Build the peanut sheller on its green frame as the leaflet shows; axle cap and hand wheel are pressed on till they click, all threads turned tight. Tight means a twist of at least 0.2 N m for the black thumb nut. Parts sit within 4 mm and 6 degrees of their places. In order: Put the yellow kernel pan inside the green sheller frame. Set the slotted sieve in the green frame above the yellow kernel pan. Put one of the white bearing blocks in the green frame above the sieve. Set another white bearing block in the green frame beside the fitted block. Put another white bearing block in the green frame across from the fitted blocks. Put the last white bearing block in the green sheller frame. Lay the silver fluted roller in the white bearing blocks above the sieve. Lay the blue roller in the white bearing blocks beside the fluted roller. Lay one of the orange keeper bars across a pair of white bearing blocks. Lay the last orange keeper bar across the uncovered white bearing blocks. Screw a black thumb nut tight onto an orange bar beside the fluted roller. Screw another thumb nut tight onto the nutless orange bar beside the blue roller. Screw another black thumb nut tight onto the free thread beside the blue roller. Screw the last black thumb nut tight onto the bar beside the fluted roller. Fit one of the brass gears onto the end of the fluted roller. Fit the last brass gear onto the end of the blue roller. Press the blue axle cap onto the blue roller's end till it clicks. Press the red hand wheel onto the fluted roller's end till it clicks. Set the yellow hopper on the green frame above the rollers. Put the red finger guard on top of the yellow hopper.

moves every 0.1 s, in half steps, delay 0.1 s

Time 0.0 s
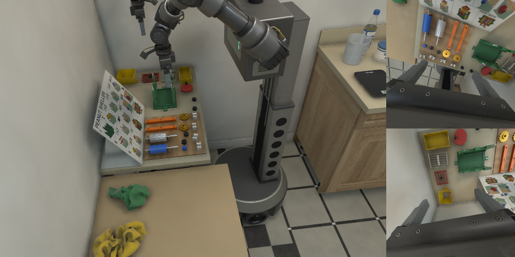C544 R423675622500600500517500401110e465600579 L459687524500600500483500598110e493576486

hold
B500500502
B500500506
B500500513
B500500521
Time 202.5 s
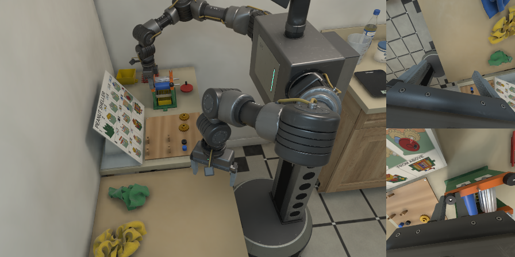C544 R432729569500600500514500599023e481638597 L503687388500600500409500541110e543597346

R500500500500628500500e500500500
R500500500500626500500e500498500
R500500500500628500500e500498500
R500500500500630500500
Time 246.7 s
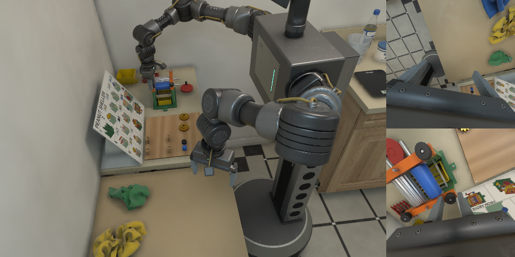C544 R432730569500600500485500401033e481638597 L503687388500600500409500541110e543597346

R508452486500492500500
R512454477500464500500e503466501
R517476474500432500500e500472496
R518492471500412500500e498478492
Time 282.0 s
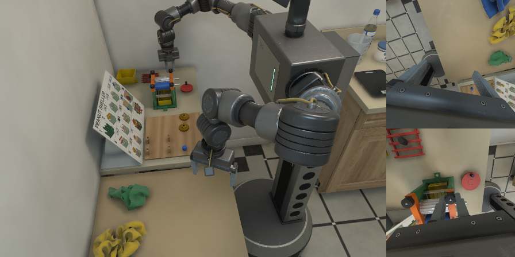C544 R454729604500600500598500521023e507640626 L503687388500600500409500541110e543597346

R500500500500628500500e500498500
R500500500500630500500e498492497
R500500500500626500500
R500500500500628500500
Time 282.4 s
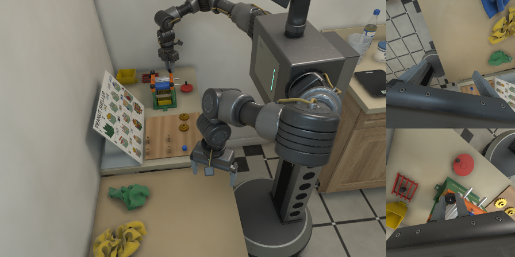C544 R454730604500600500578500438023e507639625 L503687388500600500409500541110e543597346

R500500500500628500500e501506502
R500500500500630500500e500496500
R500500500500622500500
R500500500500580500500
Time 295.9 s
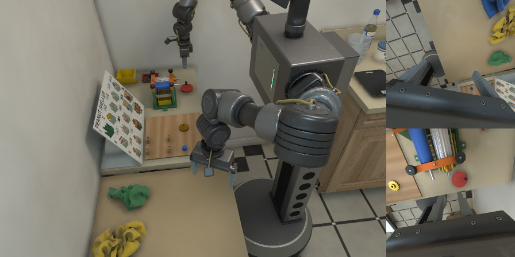C544 R475717596498600498491501600033e512599616 L503687387500600500409500541110e543597346

hold
hold
hold
B500500495
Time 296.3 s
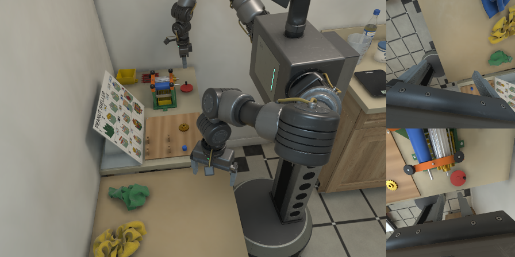C544 R475717596500600500491500600033e510598615 L503687388500600500409500541110e543597346

B500500483
B500500466
R503502505e498496497 L498498504 B500500450
B500500439
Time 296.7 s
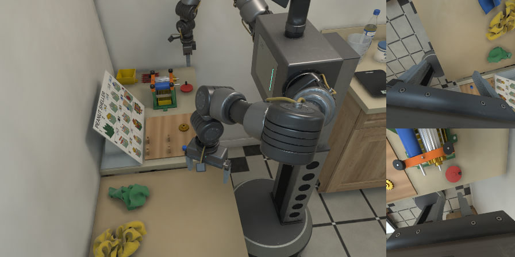C544 R483717603500600500497500600033e516598618 L497687393500600500411499546110e537597348

R503502505500502500500 L499498505 B500500432
B500500432
B500500435
B500500446
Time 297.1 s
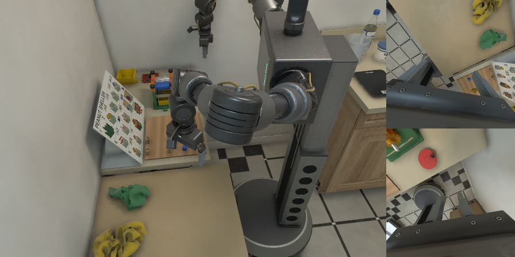C544 R508717622500600500518500598033e541597629 L480687414500600500422500562110e511597360

B500500461
R498498497 L501502497 B500500478
L500502496
R495498496500498500500 L501502495
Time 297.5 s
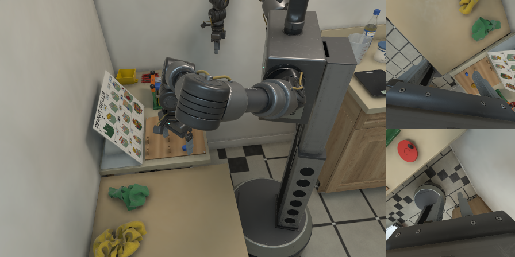C544 R522717629500600500527500596033e560597634 L474687425500600500429500570110e496597371

hold
L501500497
hold
hold
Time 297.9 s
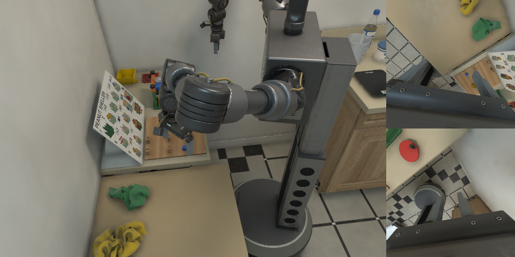C544 R521717629500600500526500596033e559597634 L474687424500600500429500570110e497597370

hold
hold
hold
B500500501
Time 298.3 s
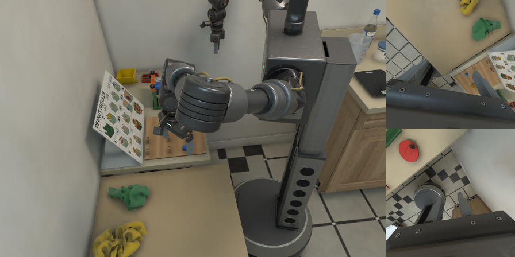C544 R521717629500600500526500596033e559597634 L474687424500600500428500570110e497597370

B500500504
B500500509
B500500514
B500500519
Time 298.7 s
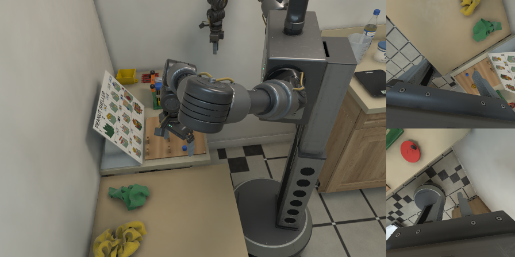C544 R519717628500600500525500597033e558597633 L475687422500600500427500569110e498597369

B500500524
R499500498 L501500497 B500500529
R499500498 B500500533
B500500537
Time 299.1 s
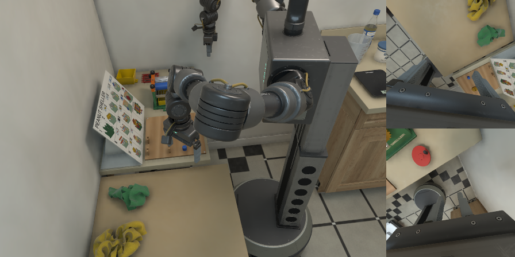C544 R508717622500600500518500598033e548597631 L480687414500600500423500563110e506597364

B500500541
B500500545
L502500499 B500500550
R499498498 B500500554
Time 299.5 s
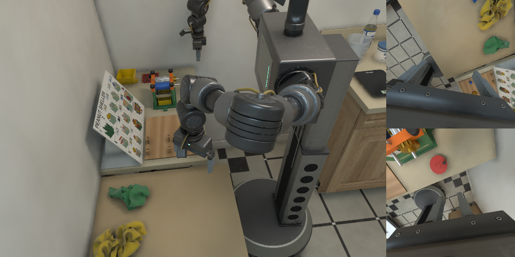C544 R492717611500600500506500600033e531597625 L490687401500600500415500553110e521597355

B500500558
B500500561
B500500565
L502500499 B500500569
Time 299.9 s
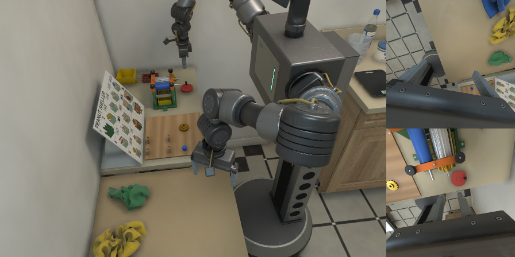C544 R472717593500600500489500599033e509597614 L506687385500600500408500538110e544597345

B500500572
B500500574
R499500498 B500500577
B500500579
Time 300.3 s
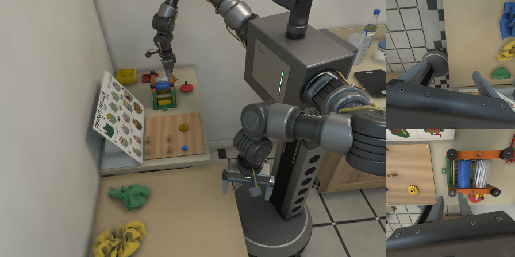C544 R453717566500600500468500595033e485597594 L529687370500600500402500518110e574597339

B500500582
B500500584
L502500499 B500500585
B500500587
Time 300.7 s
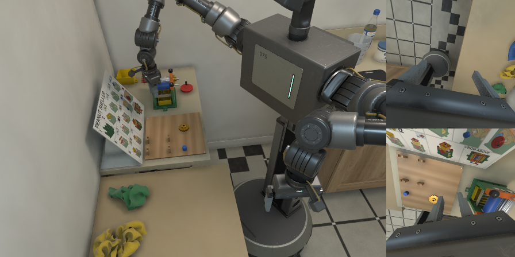C544 R438717531500600500447500585033e462597567 L558687359500600500400500494110e609597339

B500500590
B500500590
B500500591
B500500591
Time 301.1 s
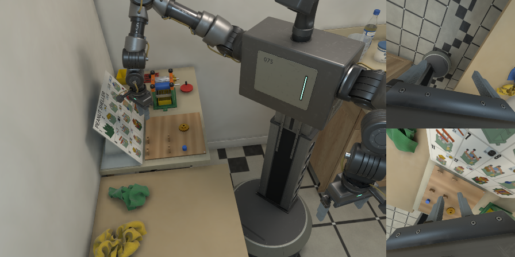C544 R431717491500600500427500568033e446597532 L592687355500600500405500469110e645597349

B500500592
B500500593
B500500592
B500500590
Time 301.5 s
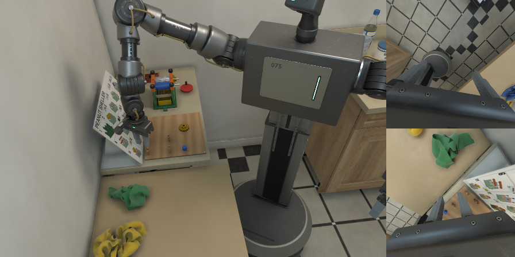C544 R436717450500600500411500546033e439597493 L626687361500600500416500445110e680597369

B500500589
B500500589
B500500589
B500500585
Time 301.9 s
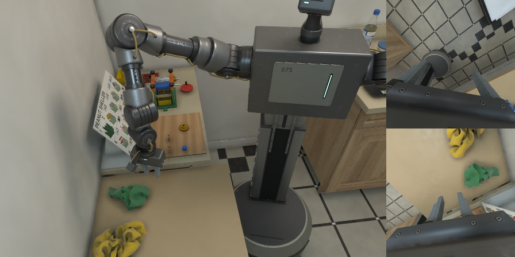C544 R450717411500600500402500522033e443597454 L657687375500600500434500425110e707597396

B500500583
B500500582
B500500580
B500500579
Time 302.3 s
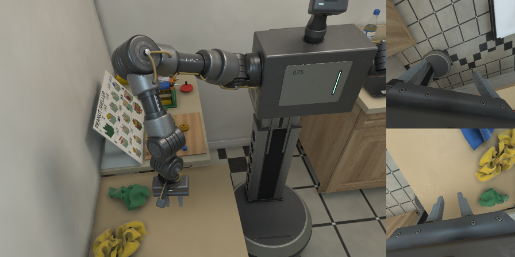C544 R472717380500600500400500498033e455597420 L682687394500600500453500412110e725597427

B500500575
B500500571
B500500569
B500500565
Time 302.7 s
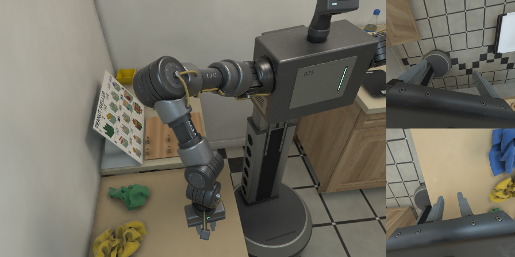C544 R498717358500600500403500476033e473597392 L700687416500600500473500404110e735597459

B500500561
R498500501 B500500559
B500500555
B500500551
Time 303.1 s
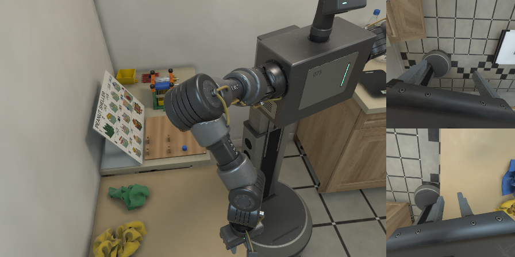C544 R522717344500600500408500460033e492597372 L711687437500600500491500400110e738597486

R498500501 L499500498 B500500547
B500500542
R498500501 B500500538
B500500533
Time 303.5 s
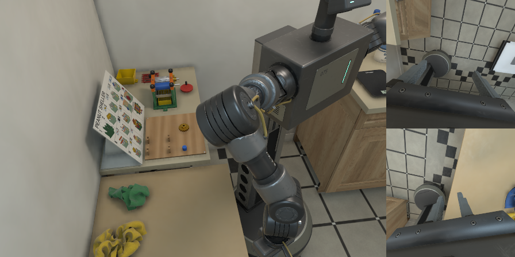C544 R542717336500600500415500448033e509597360 L716687453500600500504500400110e736597506

B500500528
R498500501 B500500524
B500500520
L499498498 B500500515
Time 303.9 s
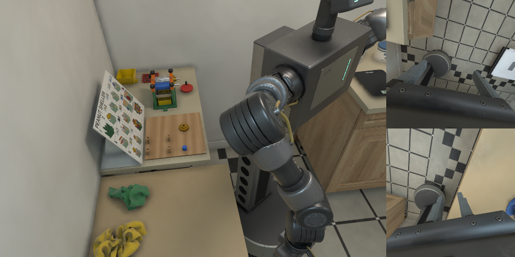C544 R554717333500600500419500441033e520597354 L718687464500600500512500401110e734597519

R497500499 B500500510
hold
B505500501
B518500500
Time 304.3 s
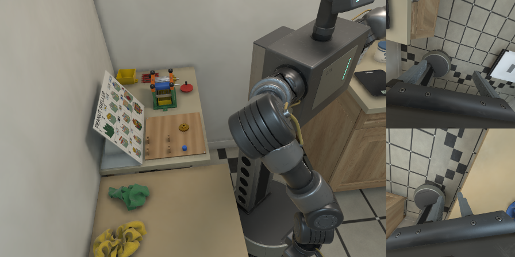C544 R557717332500600500421500439033e524597352 L719687467500600500515500401110e733597523

B534500500
B547500500
B553500500
B552500500
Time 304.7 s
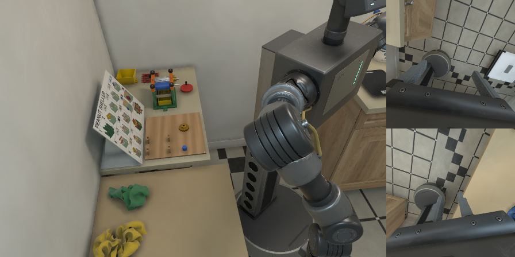C544 R567717321501600500421500439033e532597343 L728687456501600499515499401110e741597514

B542500500
B528500500
B511500499
B501500496
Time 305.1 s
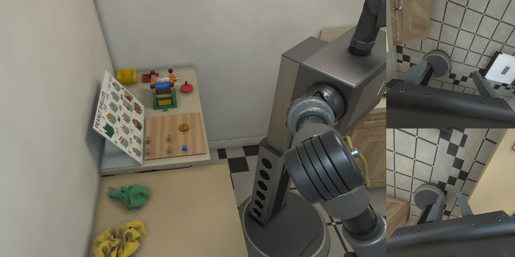C544 R578717308500600500421500439033e544597329 L740688443500600500515500401110e753597501

B498500492
B499500486
R502502496 B500500480
B501500475
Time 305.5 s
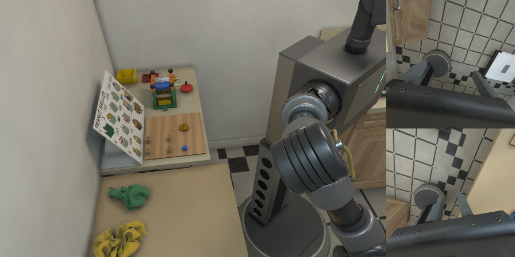C544 R573716311500600500419500441033e541597330 L738687442500600499513499401110e753597498

L500500496 B501500470
R497498502 B500500465
R495498503 B499500460
B500500455
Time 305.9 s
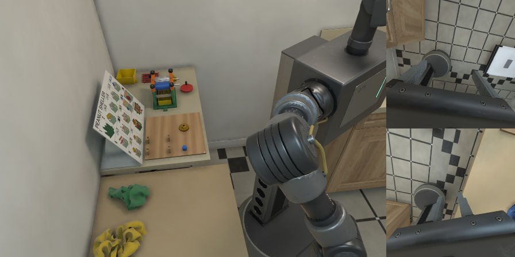C544 R559717314500600500414500449033e530597336 L735687428500600500503500400110e756597485

B500500451
L501502497 B500500446
B500500442
B500500438
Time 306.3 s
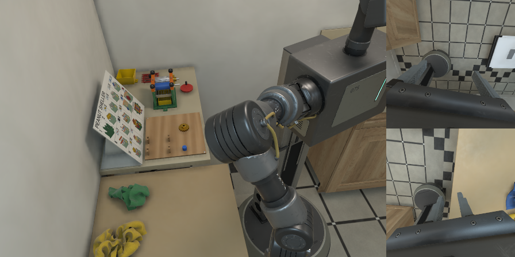C544 R540717322500600500408500460033e513597349 L730687413500600500490500400110e757597464

R498500504 L498498501 B500500433
B500500431
B500500427
B500500424
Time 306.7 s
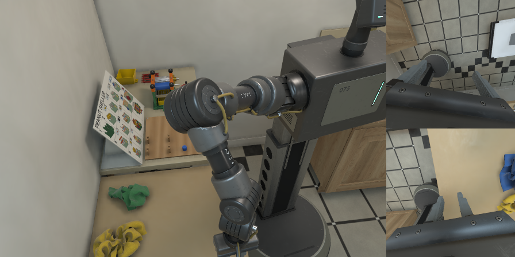C544 R511717340500600500402500481033e492597369 L716687388500600500469500405110e755597436

B500500422
B500500419
B500500416
B500500414
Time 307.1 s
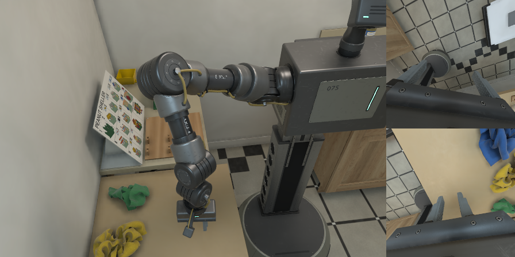C544 R486717365500600500400500504033e474597398 L696687365500600500448500414110e745597404

R498500501 B500500413
B500500411
B500500410
B500500409
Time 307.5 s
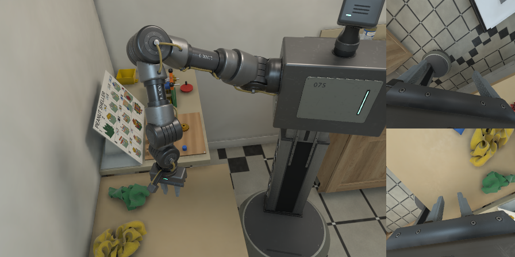C544 R465717400500600500404500529033e462597433 L668687347500600500428500430110e725597372

B500500410
B500500410
L500500500 B500500409
B500500409
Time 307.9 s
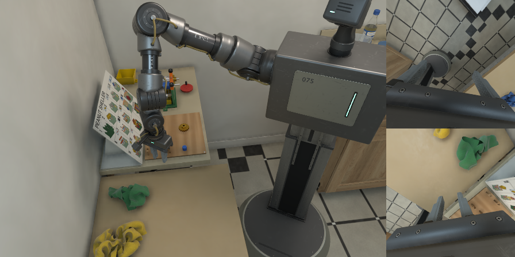C544 R454717434500600500413500550033e459597473 L640687336500600500414500448110e698597345

B500500411
B500500412
B500500415
B500500415
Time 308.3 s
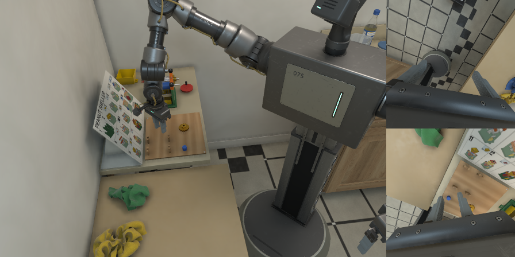C544 R452717480500600499431500572033e466597511 L602687333500600500403500475110e664597326

B500500418
B500500420
B500500423
B500500426
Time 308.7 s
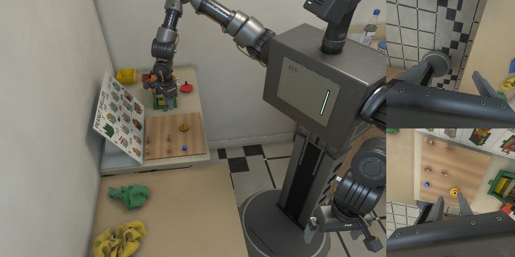C544 R458717512500600500448500585033e481597543 L575687337500600500400500495110e630597317

B500500430
B500500434
B500500437
B500500442
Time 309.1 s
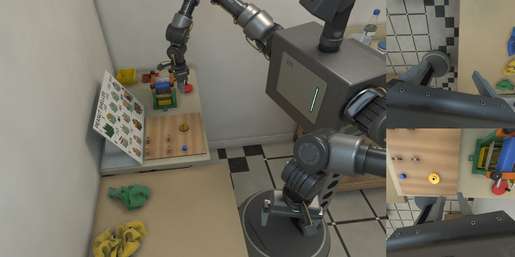C544 R473717545500600500468500595033e500597568 L547687348500600500402500518110e599597316

L502500499 B500500445
B500500450
R499500498 B500500455
L502500499 B500500459
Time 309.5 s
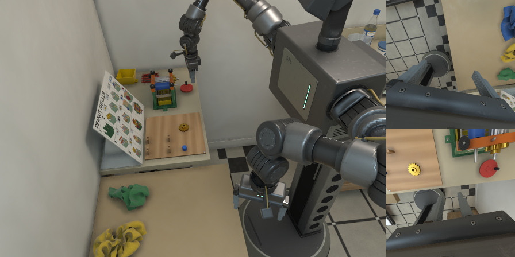C544 R487717565500600500483500599033e518597584 L530687359500600500406500533110e576597319

B500500464
L502500499 B500500470
B500500475
R501498497 B500500480
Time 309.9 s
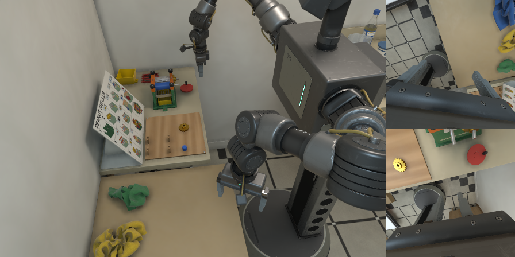C544 R498717576500600500493500600033e531597592 L520687367500600500409500542110e561597323

B500500486
R498498497 L501500497 B500500491
hold
hold
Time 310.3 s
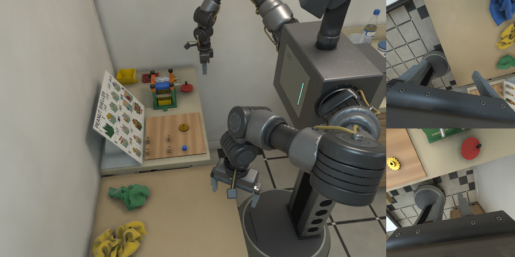C544 R502717580500600500497500600033e537597596 L517687370500600500411500546110e554597326

R500500500
hold
hold
hold
Re510516517
